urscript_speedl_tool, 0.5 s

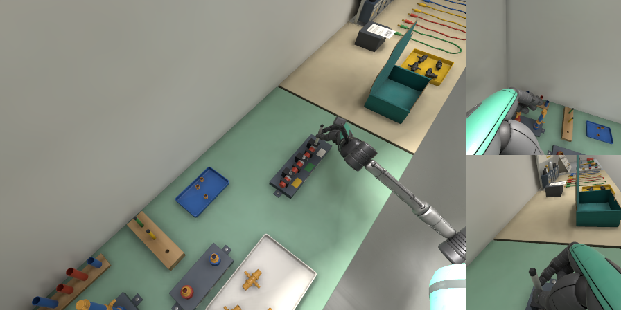R 270 718 576, -53 70 48, 67 0 74, 0, tips 15 37 124, 16 57 126, 6 45 63, -10 42 56, -22 41 51. L -218 334 -77, 32 68 66, 95 -22 -23, 96, tips 15 12 123, 21 -106 124, 4 -106 125, -13 -107 122, -28 -104 102. Base. Camera 832, -3 82 57, 100 4 0

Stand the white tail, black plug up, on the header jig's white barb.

speedl(in_tool([-0.008, -0.001, 0.009, 0.00, 0.00, 0.00]), a=5) # right
rq_move(255) # right
set_thumb([0.000, 0.000, 0.000]) # right
set_index([0.000, 0.000, 0.000]) # right
set_middle([0.000, 0.000, 0.000]) # right
set_ring([0.000, 0.000, 0.000]) # right
set_little([0.000, 0.000, 0.000]) # right
speedl(in_tool([0.000, 0.000, 0.000, 0.00, 0.00, 0.00]), a=5) # left
rq_move(0) # left
set_thumb([0.000, 0.000, 0.000]) # left
set_index([0.000, 0.000, 0.000]) # left
set_middle([0.000, 0.000, 0.000]) # left
set_ring([0.000, 0.000, 0.000]) # left
set_little([0.000, 0.000, 0.000]) # left
set_base([0.000, 0.000, 0.000])
